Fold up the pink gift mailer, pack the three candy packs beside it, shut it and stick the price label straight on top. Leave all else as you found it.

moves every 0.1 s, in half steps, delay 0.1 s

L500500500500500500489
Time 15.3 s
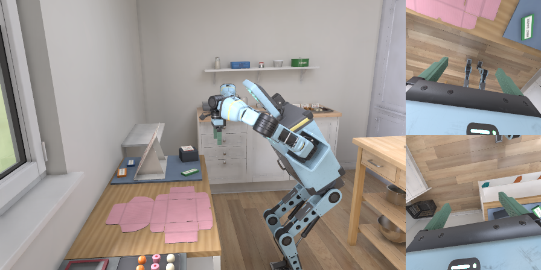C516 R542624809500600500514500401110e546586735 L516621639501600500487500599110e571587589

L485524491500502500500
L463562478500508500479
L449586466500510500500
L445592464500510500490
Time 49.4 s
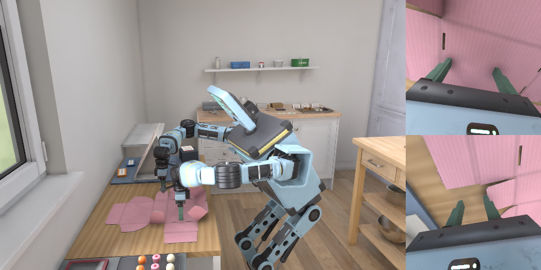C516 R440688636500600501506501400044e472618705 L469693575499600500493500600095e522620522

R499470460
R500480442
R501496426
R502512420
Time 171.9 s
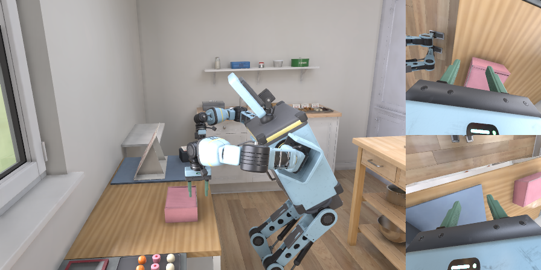C516 R494655701504591458509458410060e561608760 L492657552500600500401500490060e543592494

B501467509
B502466509
B502464509
B502463510
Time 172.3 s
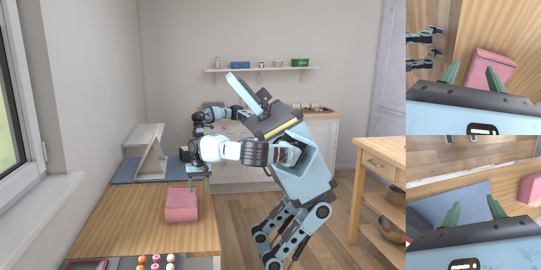C516 R491655713506591458512458410060e555608773 L492657564500600500401500487060e545592507

B502463510
B502462510
B501461510
B501462510
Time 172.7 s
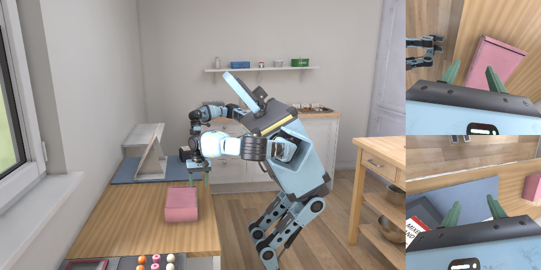C516 R486655726507591458515458410060e549608788 L492657577500600500401500484060e547592522

L500500500 B502461511
B502461511
B502461510
B502462510
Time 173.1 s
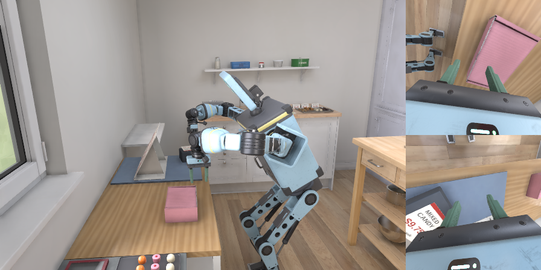C516 R481656739508591459518458411060e541608803 L492657590500600500402500481060e548592537

B502462510
B502462510
B501463510
B501465510
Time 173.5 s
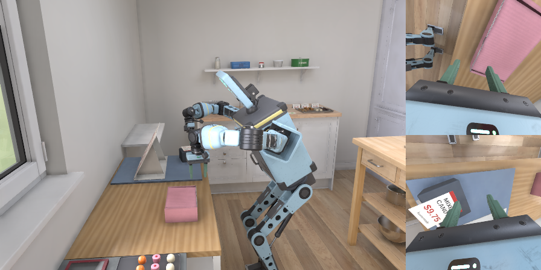C516 R475656752510591459520458412060e534608818 L491657604500600500403500478060e549592552

B502466509
B502467508
B501469508
B501471508
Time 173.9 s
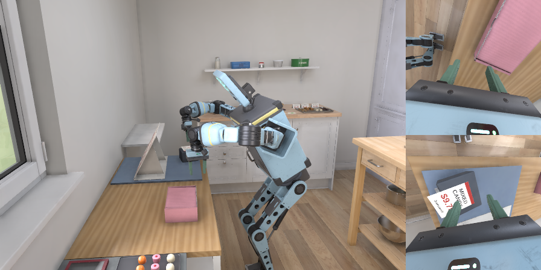C516 R470656763511591459523458412060e527608831 L489657615500600500403500475060e549592566

B501472508
B501474507
B501476506
B501479506
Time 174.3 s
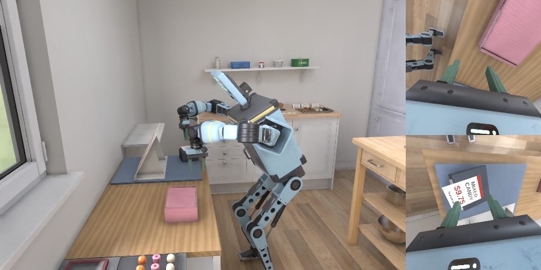C516 R465656772512591459525458413060e520608841 L488657625500600500404500473060e549592577

B501481505
B501483504
B501485504
B500488504
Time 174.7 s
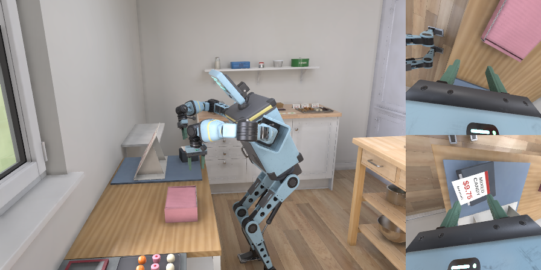C516 R462655778512591460526458413060e516608848 L487657631500600500404500471060e549592585

B500490503
B500493501
B500496501
hold
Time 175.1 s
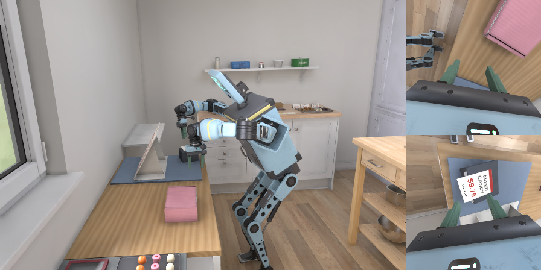C516 R461656781513591460527458413060e514608852 L487657634500600500404500471060e549592589

hold
hold
hold
hold
R508524497500502500500
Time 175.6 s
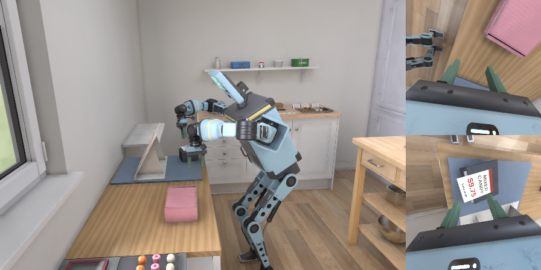C516 R461655780513591460527458413060e513608852 L487657634500600500404500470060e549592589

R514548492
R515558491500502500500
R514556489500504500500
R511550484
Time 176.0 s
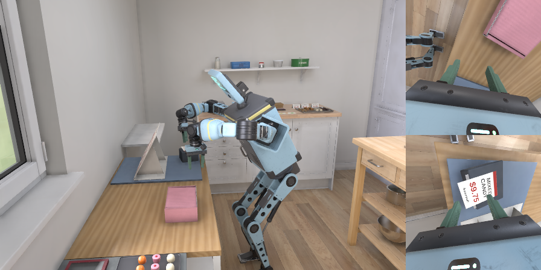C516 R463664779512591460525458413060e514610853 L487657634500600500404500470060e549592589

R507542482
R503524485
R503504488
R502480493
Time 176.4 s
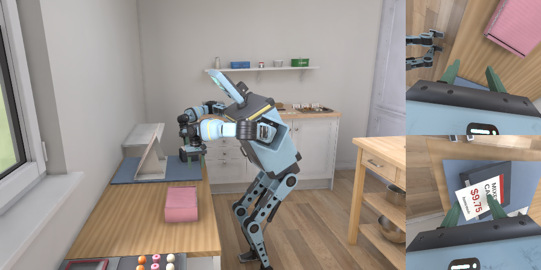C516 R465673776512591460524458413060e513612852 L487657634500600500404500470060e549592589

R500466497
R502468496
R502478493501500502490
R501490494511500504500
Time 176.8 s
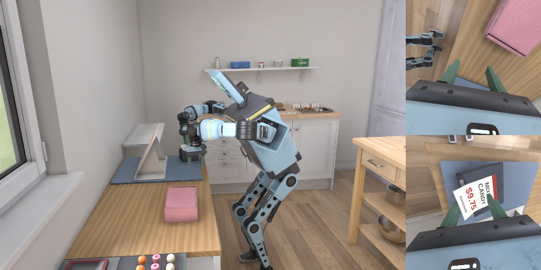C516 R465667775512591459524458413060e513611852 L487657634500600500404500470060e549592589

R500502497521500504482e481482485
R500508497525500506500
R500508497525500509486
R500508500523500507500
